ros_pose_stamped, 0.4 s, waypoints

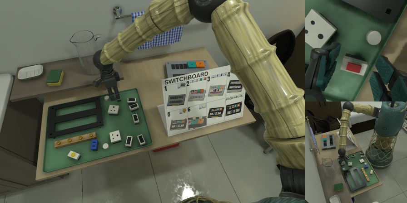R 853 -286 70, 0 0 -100, 82 -57 0, 60. Base. Camera 367 64 800, 31 -47 -82, -83 -55 0
pose: {position: {x: 0.8532, y: -0.2856, z: 0.0700}, orientation: {x: -0.885, y: -0.466, z: 0.001, w: 0.001}}
gripper: {position: 0.0604}
base: {forward: 0.0000, left: 0.0000, turn_left: 0.000}

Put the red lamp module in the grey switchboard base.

pose: {position: {x: 0.8532, y: -0.2877, z: 0.0484}, orientation: {x: -0.885, y: -0.466, z: 0.000, w: 0.001}}
